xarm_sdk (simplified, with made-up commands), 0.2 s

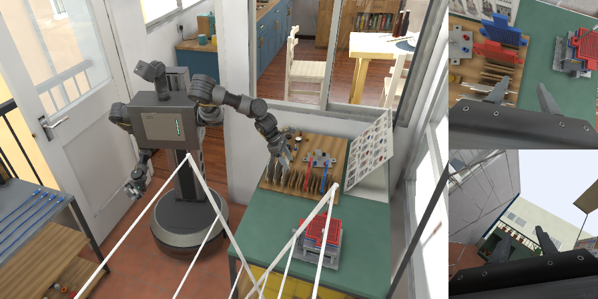R 344 -174 712, 81 19 56, -31 -67 68, 50. L 345 635 973, 12 48 -87, 97 -24 0, 58. Base. Camera 1454 572 1862, -79 -16 -59, -15 99 -6
right.set_servo_cartesian([343.9, -173.6, 712.0, 50.7, -28.8, 124.8])
right.set_gripper_position(388)
left.set_servo_cartesian([344.9, 635.1, 973.1, -180.0, -29.9, 76.3])
left.set_gripper_position(445)
base.move(0.0, 0.0, 0.0)

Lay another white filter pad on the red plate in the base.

right.set_servo_cartesian([343.9, -173.3, 712.1, 50.7, -28.8, 124.7])
left.set_servo_cartesian([315.0, 636.1, 974.9, -179.9, -19.7, 76.2])
